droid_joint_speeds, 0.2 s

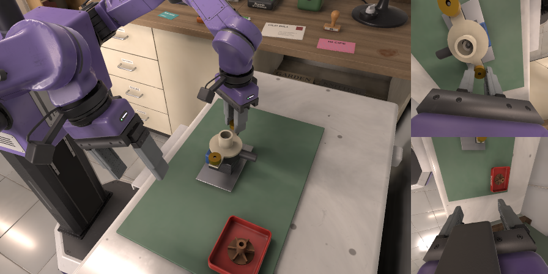R joints 155 52 52 113 86 95 110, 478 -221 207, 34 2 -94, 94 2 34, 80. L joints 119 13 65 70 91 101 -109, 565 45 96, 0 0 -100, -80 60 0, 25. Torso joints 630. Camera 704 -459 582, -28 64 -71, 94 35 -5

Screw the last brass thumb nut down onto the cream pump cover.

[0.01, 0.01, 0.00, 0.01, 0.00, 0.00, 0.00, 0.15, 0.00, 0.00, 0.01, 0.01, 0.00, -0.01, 0.01, 0.60, 0.000]
